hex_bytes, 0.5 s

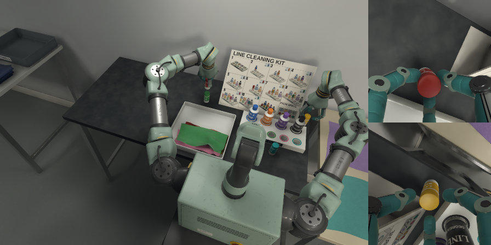R 632 868 793, 3 100 8, -36 8 -93, 43, tips 0 -30 146, 25 14 147, -26 15 147. L 134 807 981, 11 93 35, 80 -29 53, 26, tips 0 19 146, 19 -11 146, -18 -11 146. Base. Camera 946, 0 76 65, 100 0 0

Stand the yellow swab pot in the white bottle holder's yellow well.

7FA8088B5800800800B148008008008008008008008008004786E27137A578C960EB880080D80E7F38007F3800800800800800800
